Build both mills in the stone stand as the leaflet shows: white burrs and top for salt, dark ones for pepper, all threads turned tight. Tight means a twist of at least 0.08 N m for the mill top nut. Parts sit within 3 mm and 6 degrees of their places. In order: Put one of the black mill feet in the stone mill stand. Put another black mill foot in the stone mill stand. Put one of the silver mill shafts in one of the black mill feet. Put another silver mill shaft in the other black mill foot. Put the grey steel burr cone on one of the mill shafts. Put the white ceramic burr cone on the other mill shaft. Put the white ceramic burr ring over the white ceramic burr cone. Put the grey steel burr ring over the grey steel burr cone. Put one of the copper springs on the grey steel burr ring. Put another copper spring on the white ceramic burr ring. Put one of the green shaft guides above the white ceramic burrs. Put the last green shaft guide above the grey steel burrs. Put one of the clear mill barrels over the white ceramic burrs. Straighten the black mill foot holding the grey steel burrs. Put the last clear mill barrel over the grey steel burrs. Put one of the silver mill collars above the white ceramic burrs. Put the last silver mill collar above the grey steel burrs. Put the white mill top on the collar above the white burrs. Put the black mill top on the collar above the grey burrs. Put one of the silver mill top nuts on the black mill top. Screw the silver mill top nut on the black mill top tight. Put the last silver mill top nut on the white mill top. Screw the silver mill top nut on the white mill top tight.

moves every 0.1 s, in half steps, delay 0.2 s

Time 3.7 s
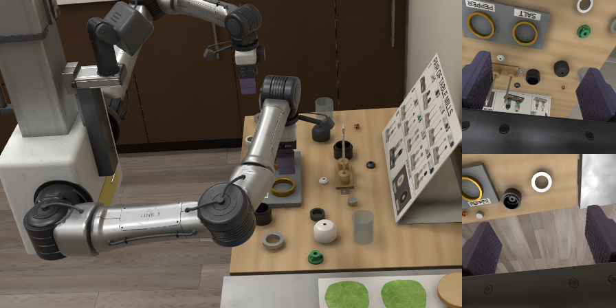C534 R504757610500600500493500400094e471737540 L484753699500600500507500600094e418704747

hold
R500498500 L500498500
R500490500e500490500 L500490500e500490500
R500480500e500480500 L500480500e500480500
R500470500e500470500 L500470500e500468500
R500464500e500462500 L500464500e500462500
R500454500e500454500 L500454500e500456500
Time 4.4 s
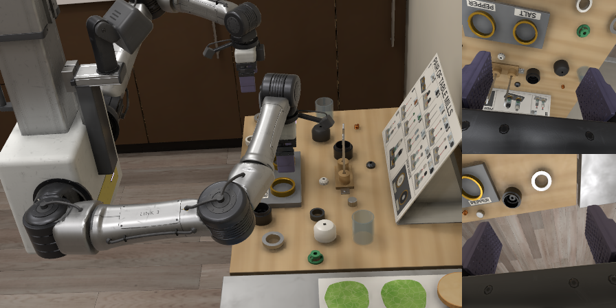C534 R504754610500600500493500400094e471733540 L484750699500600500507500600094e418701747

R500446500e499450502 L500446500e498452499
R500446500e499450502 L500446500e498452499
R500452500e499454502 L500452500e500454500
R500454500e500454500 L500454500e500454500
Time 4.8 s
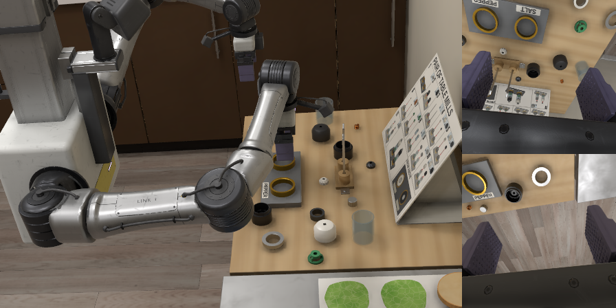C534 R504744610500600500493500400094e471723540 L484740699500600500507500600094e418691747

R500454500e500454500 L500454500e500454500
R500454500e500454500 L500454500e500454500
R500454500e500454500 L500454500e500454500
R500456500e500456500 L500456500e500456500
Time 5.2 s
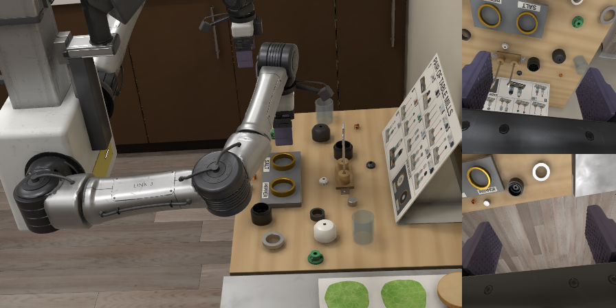C534 R504734610500600500493500400094e471714540 L484731699500600500507500600094e418682747

R500458500e500458500 L500458500e500458500
R500458500e500458500 L500458500e500458500
R500458500e500456500 L500458500e500456500
R500456500e500456500 L502456501e500456500
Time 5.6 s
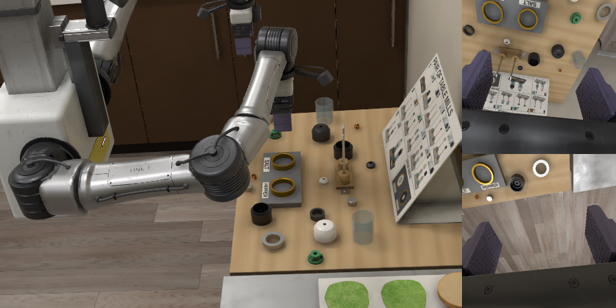C534 R504725610500600500493500400094e471705540 L484722699500600500507500600094e418673747

R500458500e500458500 L500458500e500458500
R500456500e500458500 L500456500e500458500
R500460500e500458500 L500460500e500458500
R500458500e500458500 L500460500e500458500
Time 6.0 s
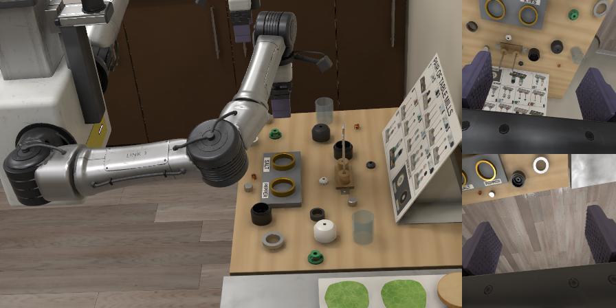C534 R504716610500600500493500400094e471696540 L484713699500600500507500600094e418664747

R500460500e500460500 L500460500e500458500
R500458500e500458500 L500456500e500458500
R500458500e500458500 L500458500e500458500
R500456500e500456500 L500458500e500458500
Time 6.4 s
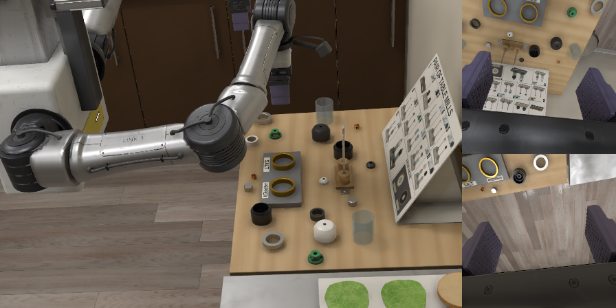C534 R504708610500600500493500400094e471687540 L484704699500600500507500600094e418655747

R500458500e500458500 L500460500e500458500
R500460500e500460500 L500460500e500460500
R500466500e500464500 L500464500e502462501
R500474500e501468498 L500472500e501464503
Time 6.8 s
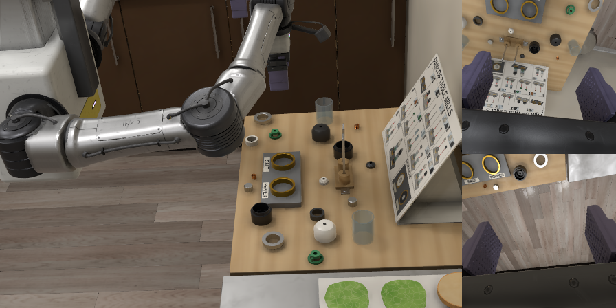C534 R504699610500600500493500400094e471679540 L484696699500600500507500600094e418647747

R500484500e501478498 L500484500e501476503
L500494500
hold
R500498500
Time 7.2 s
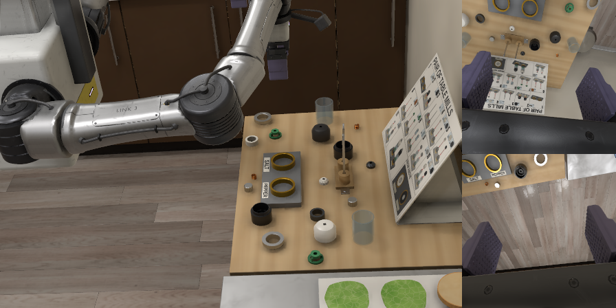C534 R504694610500600500493500400094e471674540 L485691699500600500507500600094e418642747

L500498500
hold
B500500499
B500503493
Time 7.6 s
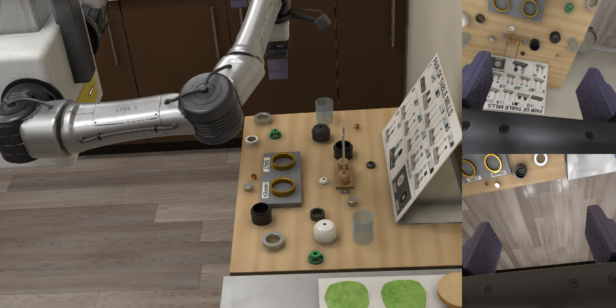C534 R504694610500600500493500400094e471674540 L484691699500600500507500600094e418642747

B500507483
B500513470
B500518459
B499523448
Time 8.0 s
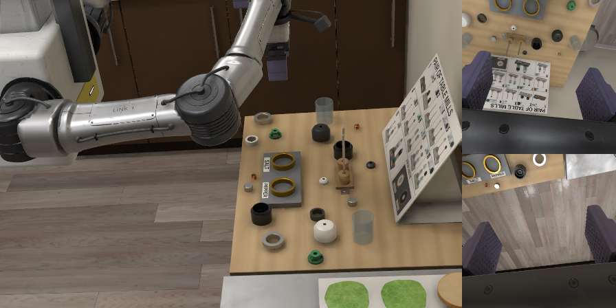C534 R504694607500600500489500401094e468674538 L488691696500600500511500599094e425642747

B498527439
B496530431
B494533424
B493535420
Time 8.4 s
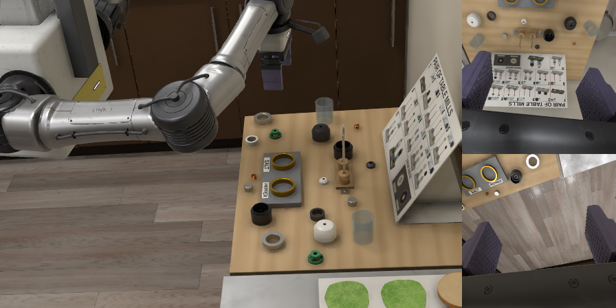C534 R502694596500600500472500404094e455674534 L501691687500600500528500596094e447642747

B491536418
B488536417
B485534418
B484532422
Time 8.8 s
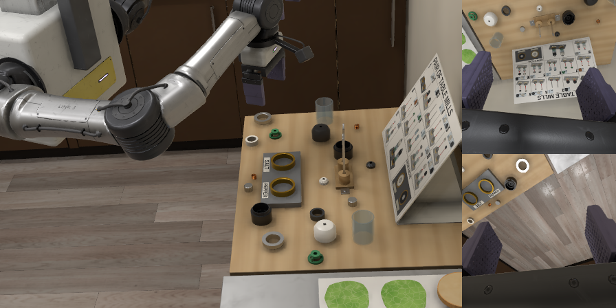C534 R493694582500600500451500413094e433674533 L514691670500600500549500587094e475641742

B485529427
B485525434
B485520442
B487516452
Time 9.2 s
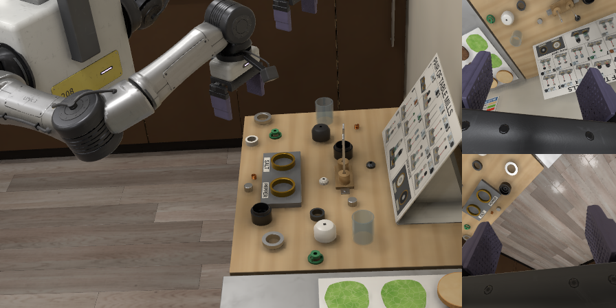C534 R479694572500600500434500425094e410674537 L518690654500600500566500575094e495641732

B490513462
B493508474
B496504486
hold
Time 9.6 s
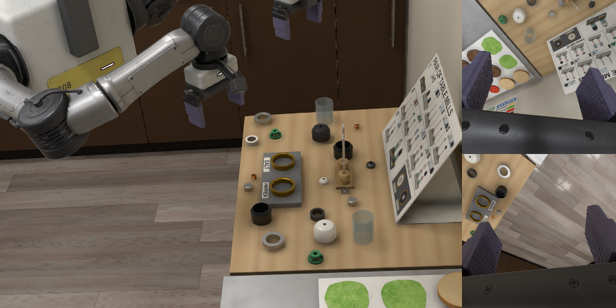C534 R470694568500600500425500433094e397674540 L518691645500600500575500567094e504642725

hold
hold
hold
hold
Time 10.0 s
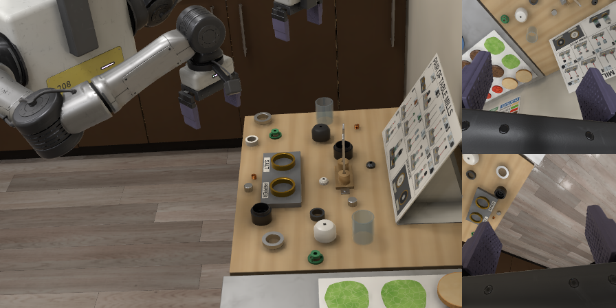C534 R469694568500600500425500434094e396674541 L517691644500600500575500566094e504642725

L501504503500504500484
L502526516505518504500
L505554533510536507500
L507578549518554510500
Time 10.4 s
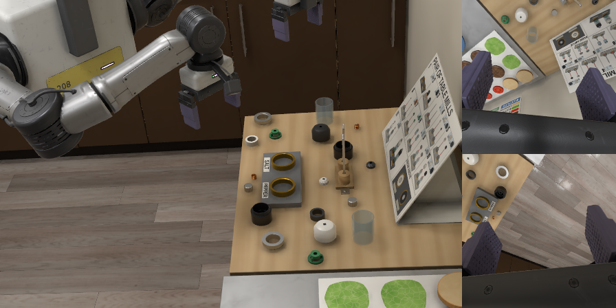C534 R469694568500600500425500434094e396674541 L518693645499600501578500562094e505643726

L511592559520566509500
L512600564523572508500
L513600566524572506500
L514598565523572501500
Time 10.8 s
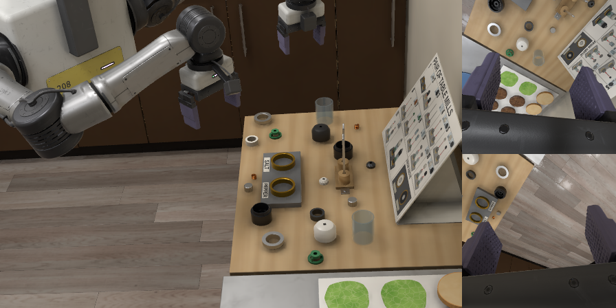C534 R469694568500600500425500434094e396674541 L520711657497599515597500523078e507653729

L516598564525570498500e507548518
L517598562524572495500
L517600562523572492500
L520598561522572490500
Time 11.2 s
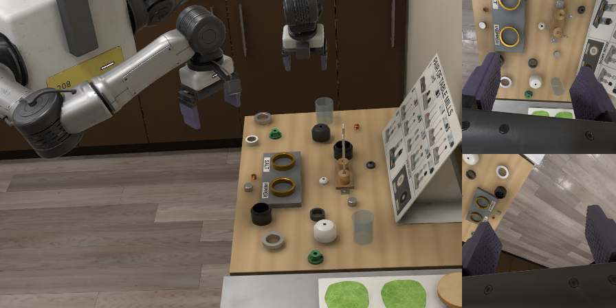C534 R469694568500600500425500434094e396674541 L523731670509595531596500473078e509662733

L520598561521570487500
L520598559518572484500
L519596556514570482500
L516586548512564481500
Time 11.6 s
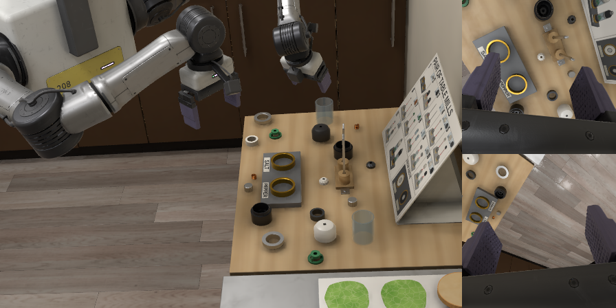C534 R469694568500600500425500434094e396674541 L527752682534588534570500429078e507672739

L516576539508556482500
L517572536505554483500
L524582541504560480500
L528594542505564478500
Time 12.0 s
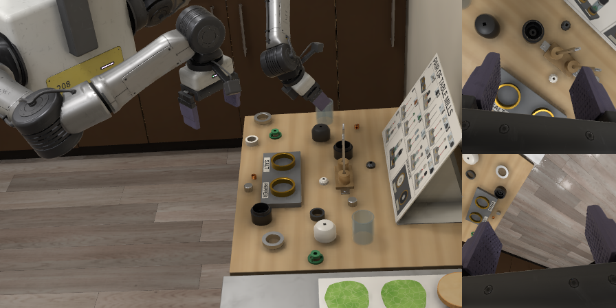C534 R469694568500600500425500434094e396674541 L530768691556580521535500406078e504679745

L534600537502558481500
L546598529499542487500
L561596520499522493500
L567590511
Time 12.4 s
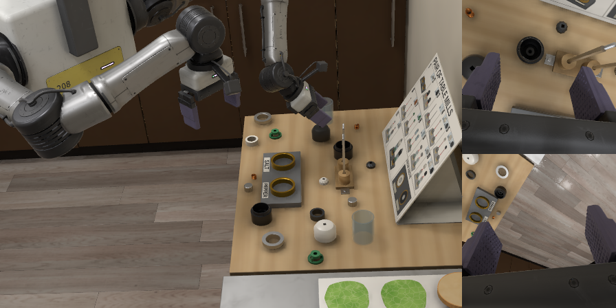C534 R469694568500600500425500434094e396674541 L537788699570572497496500400078e499691751

L562574503
L552554496
L532526496
hold
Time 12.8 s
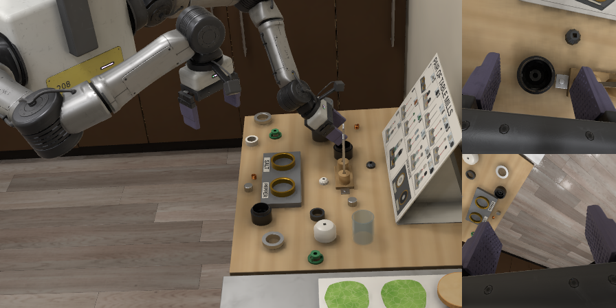C534 R469694568500600500425500434094e396674541 L549804700570571495492500400078e490713754

hold
L502500501
L501506498500502500500
L499520497500510500500
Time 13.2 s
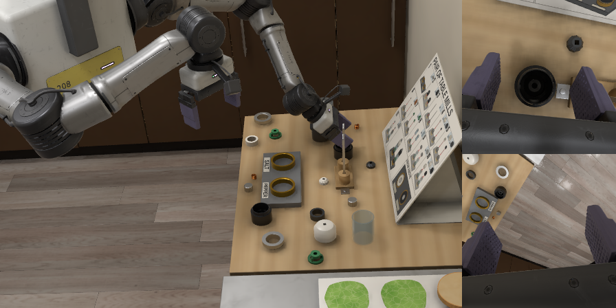C534 R469694568500600500425500434094e396674541 L550805700570571495493500400078e490715754

L498536495500514500500
L497546497500512500500
L497542497
L500522500
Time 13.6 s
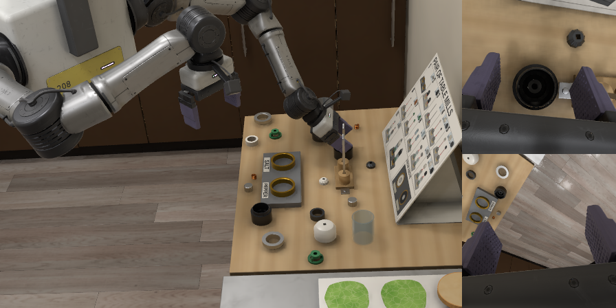C534 R469694568500600500425500434094e396674541 L550811700570571490485500401078e487720753

hold
hold
L500500500
L498502499500502500467
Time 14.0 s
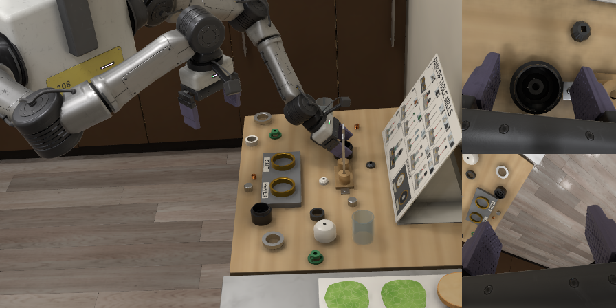C534 R469694568500600500425500434094e396674541 L550814700570571489485500401078e486723752

hold
L500500500500500500500
hold
hold
hold
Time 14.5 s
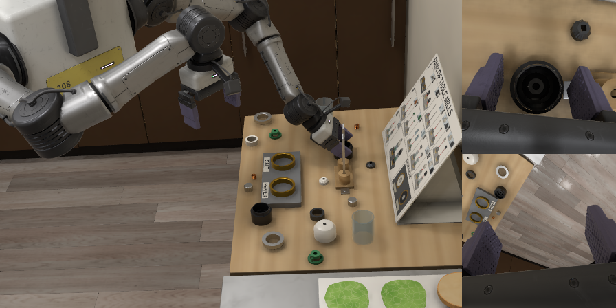C534 R469694568500600500425500434094e396674541 L550814700570571489484500401063e486723752

hold
hold
L498492499
L496472500
L485450500
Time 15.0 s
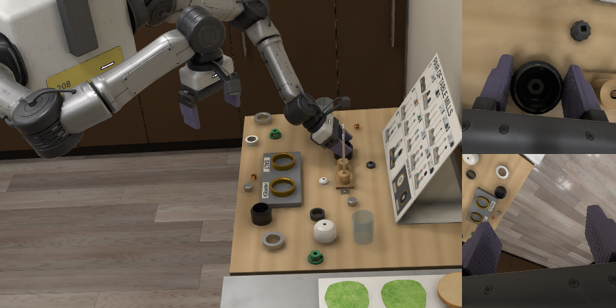C534 R469694568500600500425500434094e396674541 L550814699570571489484500401055e486723753

L460440496
L431442492
L413450491
L406458490
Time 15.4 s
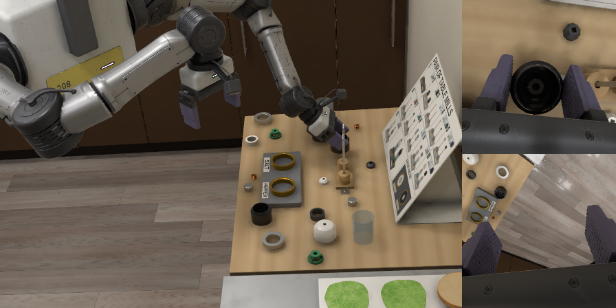C534 R469694568500600500425500434094e396674541 L544804699570571489484500401055e490710756

L405470488
L401484488
L398500489
L398510489
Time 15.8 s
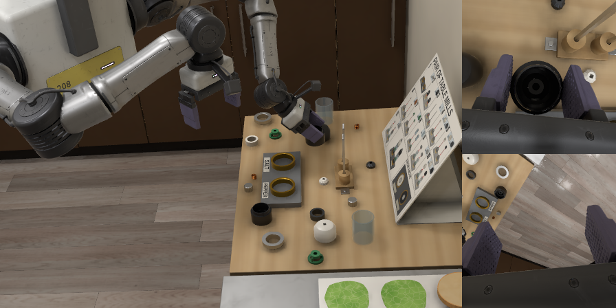C534 R469694568500600500425500434094e396674541 L525796696570571489484500401055e491704757

L400516490e441564527
L404520489e438566523
L419522491
L442518493
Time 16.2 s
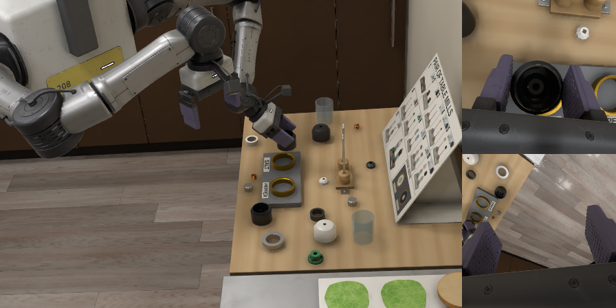C534 R469694568500600500425500434094e396674541 L504798694570571489484500401055e481715762

L469510495
hold
hold
L526504496
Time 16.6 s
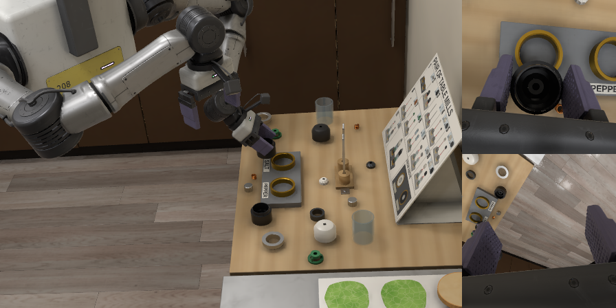C534 R469694568500600500425500434094e396674541 L494801693570571489484500401055e475721763

L548508490
L560508487
L553510488
L533514495
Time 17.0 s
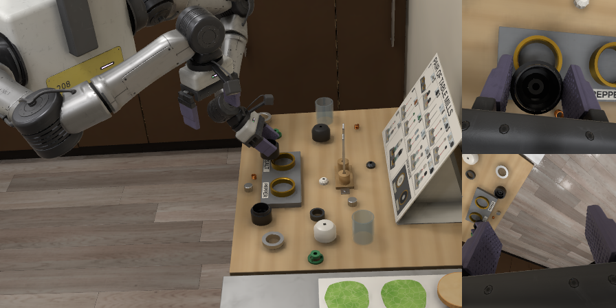C534 R469694568500600500425500434094e396674541 L500803692570571489484500401055e478721761

L512516498
L500518500
L498520499
L500522500
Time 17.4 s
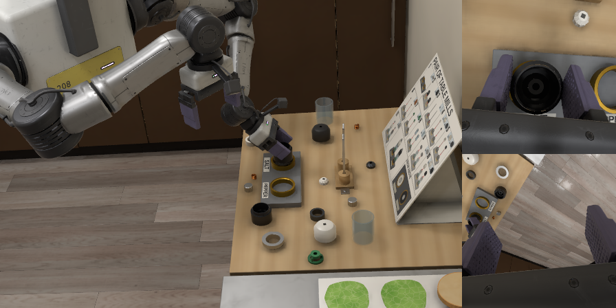C534 R469694568500600500425500434094e396674541 L506806690570571489484500401055e478723760

L500522500
L499514502
L498506499
hold
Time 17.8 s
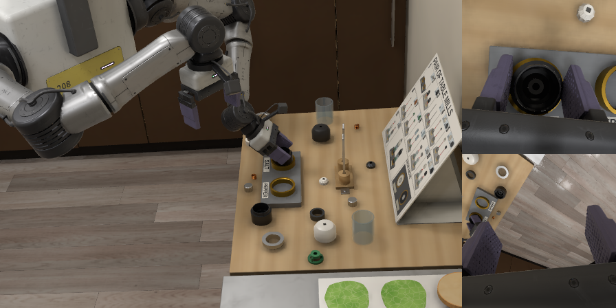C534 R469694568500600500425500434094e396674541 L506810690570571489484500401055e476726759

hold
L500500500
hold
hold
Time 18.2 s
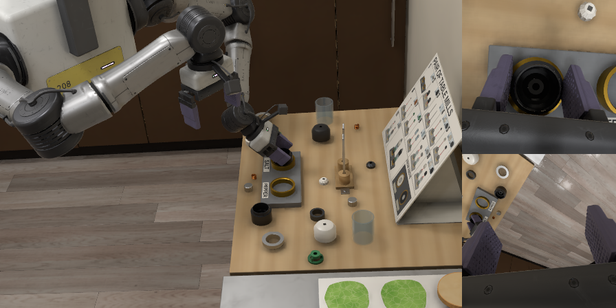C534 R469694568500600500425500434094e396674541 L506810690570571489484500401054e476726759

hold
L498500499500500500524
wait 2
L500500500
hold
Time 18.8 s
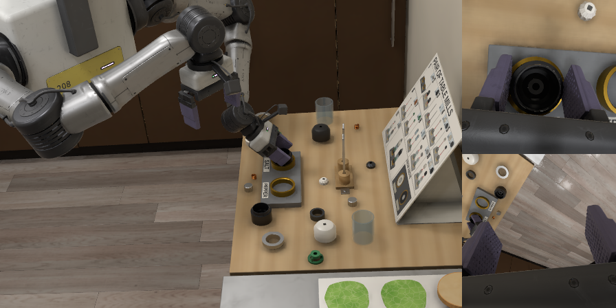C534 R469694568500600500425500434094e396674541 L506810690570571489484500401065e476726759

hold
L493494501
L476476505
L461458494500510500500
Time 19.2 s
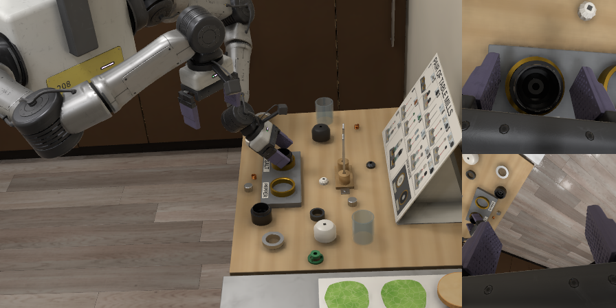C534 R469694568500600500425500434094e396674541 L505809690570571489484500401078e476726760

L457446464500532500500
L461444429500552500500
L469448406500562500500
L472458394500564500500
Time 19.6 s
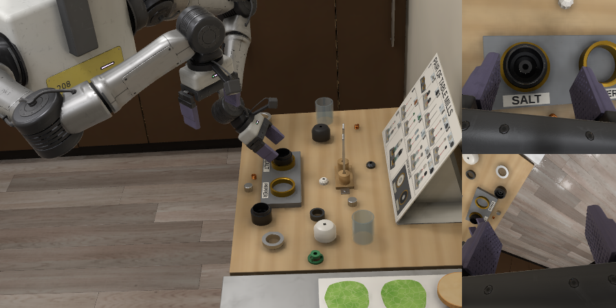C534 R469694568500600500425500434094e396674541 L497799684566571475465500406079e480719760

L471472390499566502500
L472488388499566502500
L472508388498566499500
L472526388498566499500
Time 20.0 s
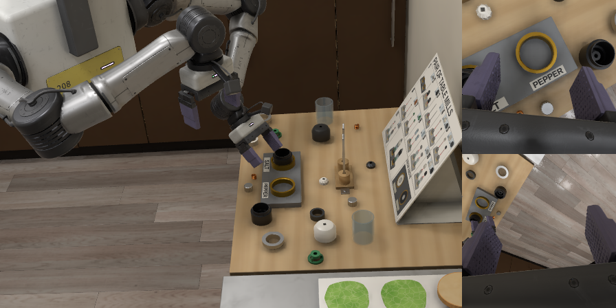C534 R469694568500600500425500434094e396674541 L492793662548571449427500431079e486720755

L470538392499566502500
L475542402499560502500
L486544422497544501500
L495540446500526500500
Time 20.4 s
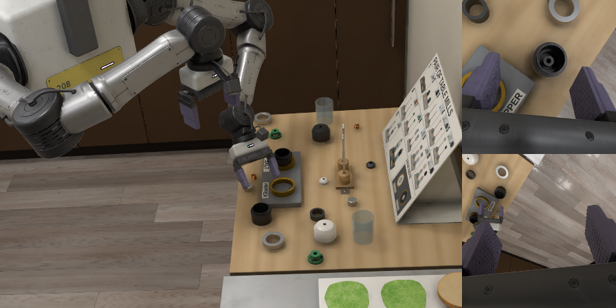C534 R469694568500600500425500434094e396674541 L486800640522571433405500470079e490730743

L500522474
L501506492
hold
hold
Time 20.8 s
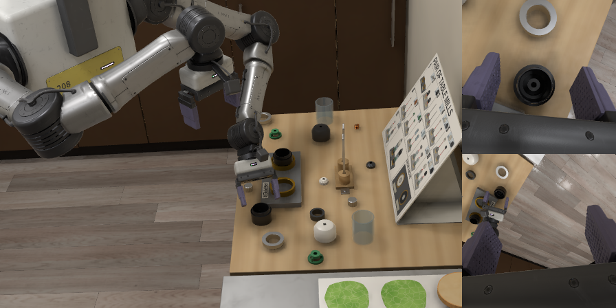C534 R469694568500600500425500434094e396674541 L486805633514571431402500481078e492734736

L498520499
L498540499
L498548499499500502500
L498540499
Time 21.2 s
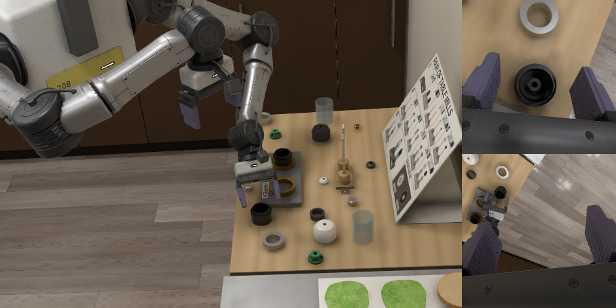C534 R469694568500600500425500434094e396674541 L485809633514571431402500481078e490736736

L500524500
hold
hold
hold
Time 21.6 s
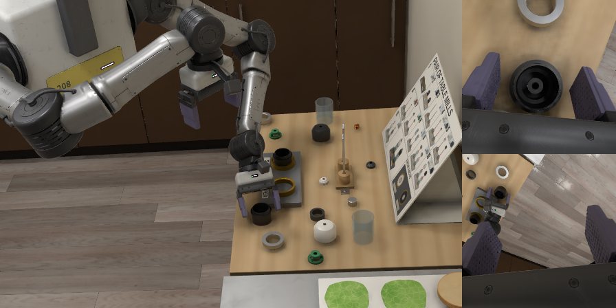C534 R469694568500600500425500434094e396674541 L485814633513571431402500481078e488740735

L500500500500500500467
hold
hold
hold
hold
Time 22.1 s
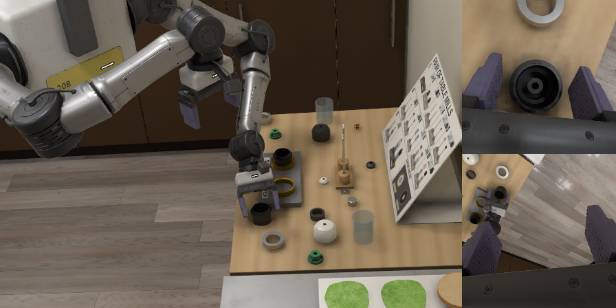C534 R469694568500600500425500434094e396674541 L485814633513571431402500481065e488740735

hold
hold
hold
L502486501
L501460503500496500500
